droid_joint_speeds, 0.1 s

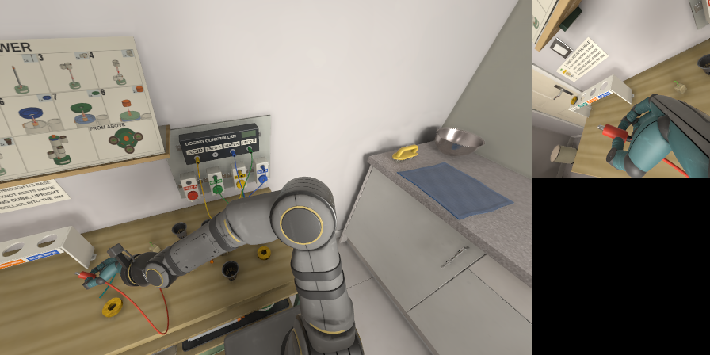R joints 10 25 66 123 2 -18 82, 347 446 274, -14 98 -14, 88 6 -47, 2, tips 13 28 90, 16 48 91, 5 38 53. Torso joints 582. Base. Head -20 40. Camera 19 130 744, 72 -26 -64, -34 -94 0

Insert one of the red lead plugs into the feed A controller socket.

[0.51, 0.65, 0.67, -0.45, -0.48, 0.46, 0.00, 1.00, 0.000, 0.000, 0.000, 0.000, 0.000, 0.000, 0.000, 0.000, 0.000, 0.000, 0.000, 0.000, 0.00, 0.00, 0.00]
